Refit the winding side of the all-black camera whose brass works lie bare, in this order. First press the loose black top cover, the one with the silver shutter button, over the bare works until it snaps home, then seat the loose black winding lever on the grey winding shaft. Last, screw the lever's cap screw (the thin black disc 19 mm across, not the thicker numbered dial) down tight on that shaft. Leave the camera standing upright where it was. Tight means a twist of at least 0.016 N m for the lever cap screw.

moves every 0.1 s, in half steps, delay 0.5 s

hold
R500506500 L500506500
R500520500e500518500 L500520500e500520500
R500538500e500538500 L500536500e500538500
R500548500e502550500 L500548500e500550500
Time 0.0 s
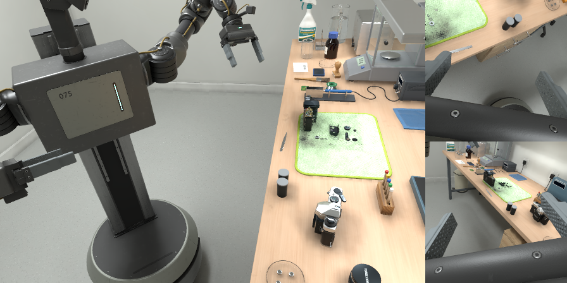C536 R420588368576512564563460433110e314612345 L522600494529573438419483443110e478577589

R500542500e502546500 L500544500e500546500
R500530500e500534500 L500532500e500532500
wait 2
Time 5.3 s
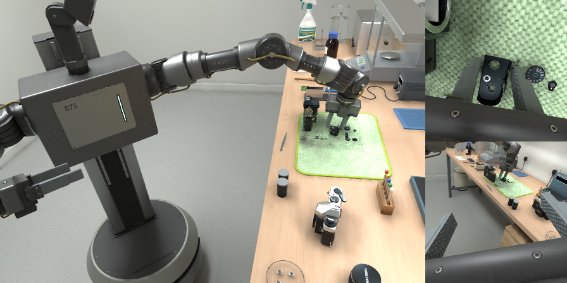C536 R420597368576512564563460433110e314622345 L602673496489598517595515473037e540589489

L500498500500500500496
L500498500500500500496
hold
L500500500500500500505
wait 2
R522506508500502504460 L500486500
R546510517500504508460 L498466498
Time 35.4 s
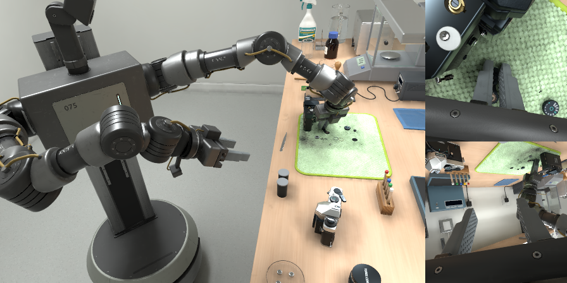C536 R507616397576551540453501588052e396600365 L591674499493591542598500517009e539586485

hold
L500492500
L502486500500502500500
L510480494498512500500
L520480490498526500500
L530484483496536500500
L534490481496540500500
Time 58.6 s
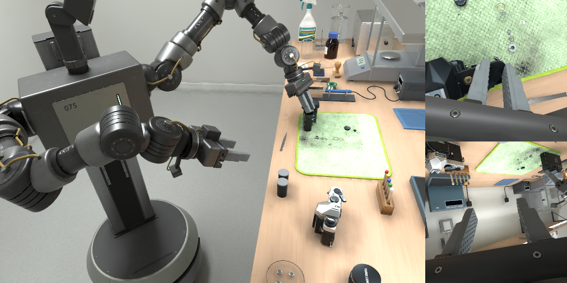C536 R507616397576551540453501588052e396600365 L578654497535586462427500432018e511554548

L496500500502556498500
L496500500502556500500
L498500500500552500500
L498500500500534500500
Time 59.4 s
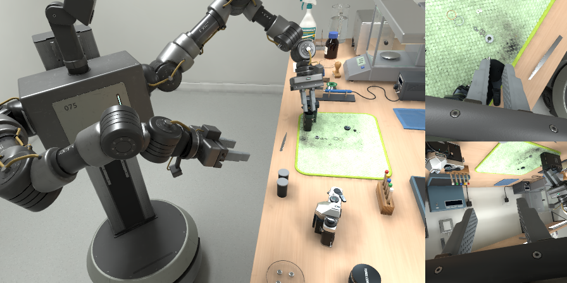C536 R507616397576551540453501588052e396600365 L577654497500586449400500499018e519559543

L500500502500498500508
hold
L500500500500500500500
hold
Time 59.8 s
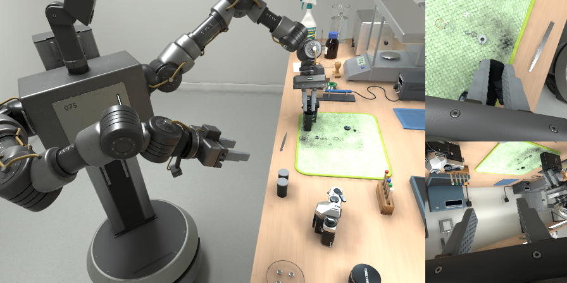C536 R507616397576551540453501588052e396600365 L577654497495586449401500511018e520560542

L500496500
L498490500
L498484500
L498482500
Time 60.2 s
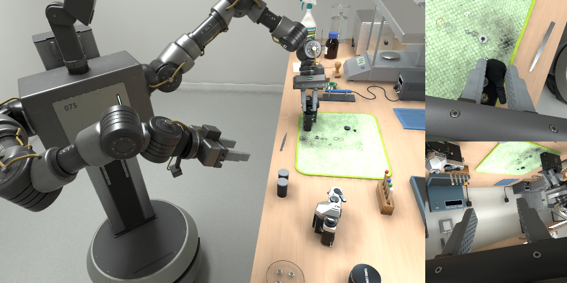C536 R507616397576552540453501588052e396600365 L577654497495586449400500510026e519560542

L500484500504480512497
L500492500511444532500
L500500500515412548497
L500504500517398554500
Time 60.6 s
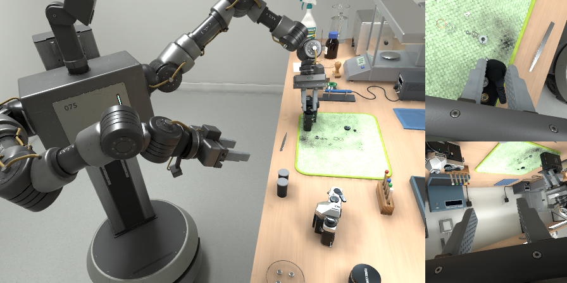C536 R507616397576552540453501588052e396600365 L577653497495586449401500510026e519560542

L500502502519396552497
L500502502519394550500
L500500502517394548497
L498502500517392546500
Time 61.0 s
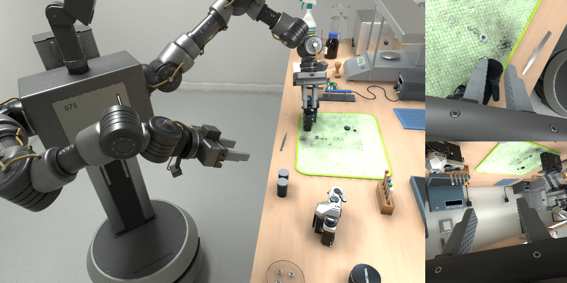C536 R507616397576551540453501588052e396600365 L577650497495587451401488489020e518558542

L500502502517390544497
L498504502517390542500
L500502502517390540497
L498500502517388538500e510510494
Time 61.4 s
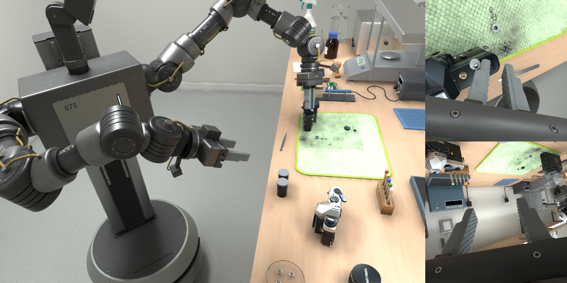C536 R507616397576551540453501588052e396600365 L577651497496591460448464423014e519560543

L500502502517386536500
L498502500517388532500
L500502500515386530500
L500502502515384528500
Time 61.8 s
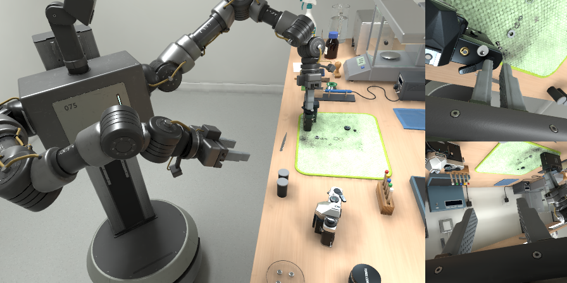C536 R507616397576551540453501588052e396600365 L577652498497594467521468408006e520563544

L500500502515384526500
L498502502514384524500
L498502500514384520500
L500502502514384518500
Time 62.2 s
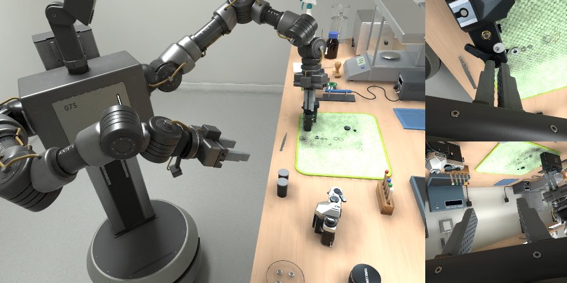C536 R507616397576551540453501588052e396600365 L577652498497597475583488446006e522565543

L500500502514384516500e510502482
L500500502514384514500e506490478
L498500502514384512500e503480474
L498500502512382508500e506488478
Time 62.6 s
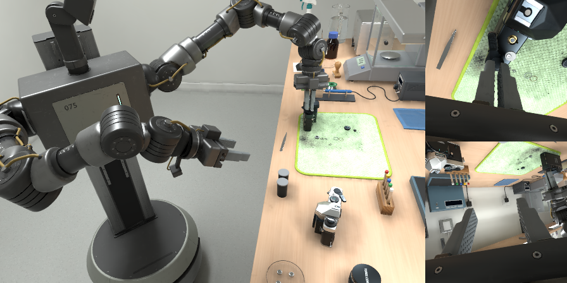C536 R507616397576551540453501588052e396600365 L577652498499598482598505519006e525570542

L500500502512382506500e506490478
L500502502512380504500e506494478
L500502502510402502500
L498500500506444500500
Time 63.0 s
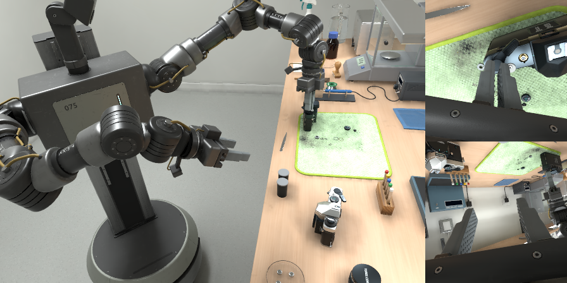C536 R507616397576551540453501588052e396600365 L577653499500600491558507581006e527569539

hold
hold
L500500500
hold
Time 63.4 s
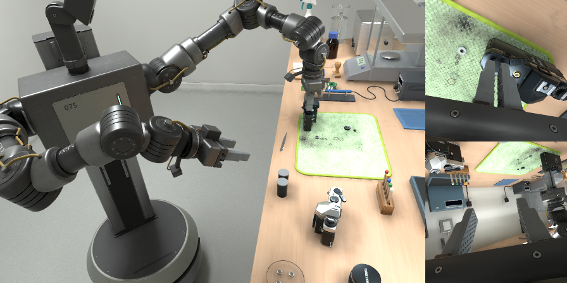C536 R507616397576552540453501588052e396600365 L577653499500600499488501599006e528568535

L500504500
L500506500
L500510498
L500510498
hold
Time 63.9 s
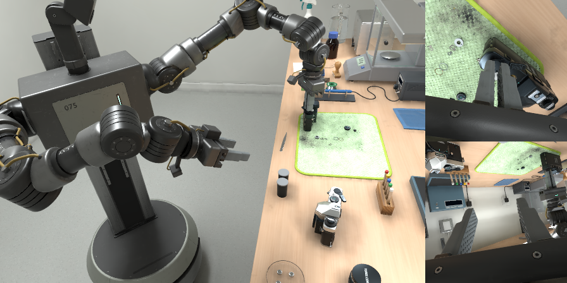C536 R507616397576551540453501588052e396600365 L577653499500600500479500598006e528568534

L500506500500508500500
L500506500500542502500
L500504500500582502500e494480488
L500504500500610500500
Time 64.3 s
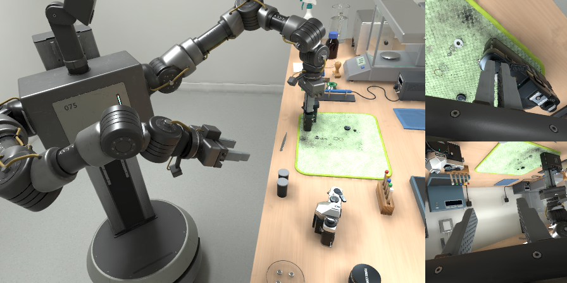C536 R507616397576551540453501588052e396600365 L577654499501600500479500598006e528569534

L500504500500618500500
L500504500500620500500
L500504500500618502500e492470478
L500504500500618500500
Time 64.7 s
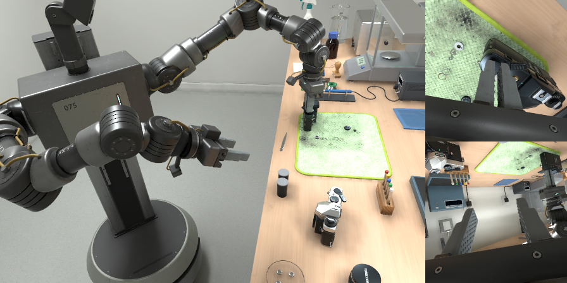C536 R507616397576551540453501588052e396600365 L577654499500600500503500600006e528567533

L498504500500618500500
L498504500500618500500
L498504500500620500500
L498504500502620500500
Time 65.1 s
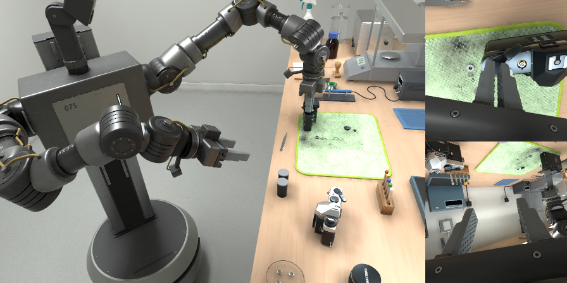C536 R507616397576551540453501588052e396600365 L577654499500600500572500570006e526562530

L498504500502620500500e493474466
L498504500502620500500
L498504500500620502500
L498504502500620502500
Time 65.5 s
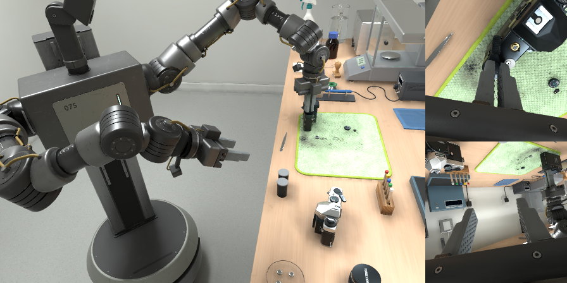C536 R507616397576551540453501588052e396600365 L577654499500600499600500502006e525557526

L500504502500620502500
L498504502500620500500
L500504502500618500500e493482462
L500504502500618500500
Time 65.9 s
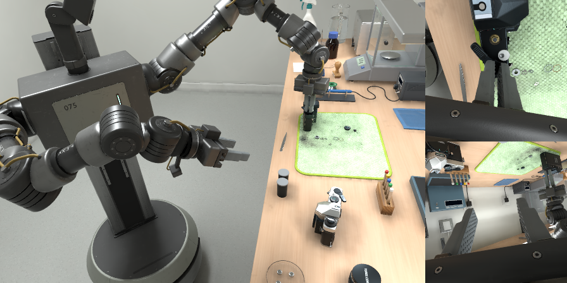C536 R507616397576551540453501588052e396600365 L577654499500600500573500431006e523552520

L500504502502618500500
L500504502502620500500
L500504502500620500500
L500504502500620500500e498496478
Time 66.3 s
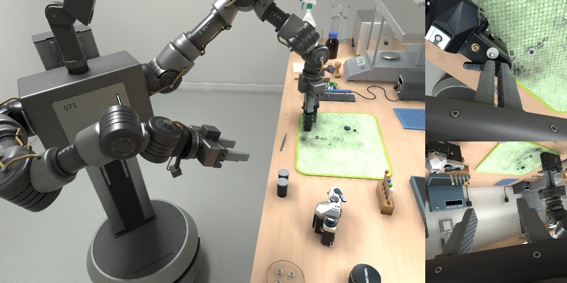C536 R507616397576551540453501588052e396600365 L577654499500600500504500400006e522549515

L500504502500620500500e500500492
L500504502500618500500
L500504502500618500500e502502498
L500504502500620500500e502502502
